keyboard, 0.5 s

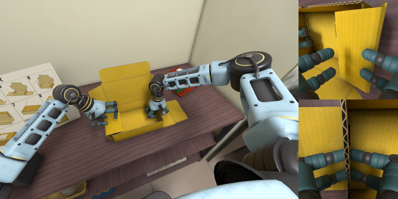R 41 568 400, 2 100 -6, -95 0 -31, 0, tips 19 -7 108, 19 7 108, -19 7 108, -19 -6 108. L -172 489 331, 47 87 15, -83 49 -26, 39, tips 18 27 111, 19 -28 112, -19 -28 113, -19 27 111. Base. Camera 575, 0 74 68, 100 0 0

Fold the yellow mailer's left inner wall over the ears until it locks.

L> a28 r21 s8 i2 l6 z7 thumb -1 0 0 ring 0 -2 0
